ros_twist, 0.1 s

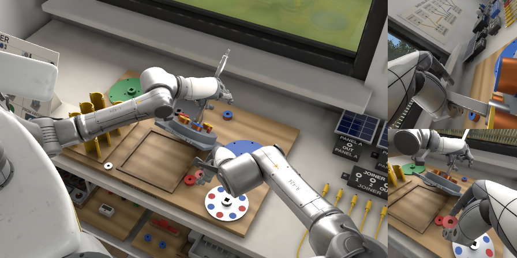R 507 123 143, -28 41 -87, 82 57 0, 14, tips 15 29 134, 17 70 135, 7 49 67, -11 46 60. L 721 310 131, 56 5 -83, -70 57 -43, 27, tips 14 -20 134, 16 -80 136, 7 -47 81, -11 -44 72. Camera 39 -471 1086, 42 56 -72, 80 -60 0

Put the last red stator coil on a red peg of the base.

right_twist: {linear: {x: -0.004, y: 0.000, z: -0.007}, angular: {x: 0.00, y: 0.00, z: 0.00}}
right_gripper: {position: 0.000}
right_thumb: {thumb_x: 0.000, thumb_y: 0.000, thumb_z: 0.000}
right_index: {index_x: 0.000, index_y: 0.000, index_z: 0.000}
right_middle: {middle_x: 0.000, middle_y: 0.000, middle_z: 0.000}
right_ring: {ring_x: 0.000, ring_y: 0.000, ring_z: 0.000}
left_twist: {linear: {x: 0.000, y: 0.000, z: 0.000}, angular: {x: 0.00, y: 0.00, z: 0.00}}
left_gripper: {position: 0.013}
left_thumb: {thumb_x: 0.000, thumb_y: 0.000, thumb_z: 0.000}
left_index: {index_x: 0.000, index_y: 0.000, index_z: 0.000}
left_middle: {middle_x: 0.000, middle_y: 0.000, middle_z: 0.000}
left_ring: {ring_x: 0.000, ring_y: 0.000, ring_z: 0.000}
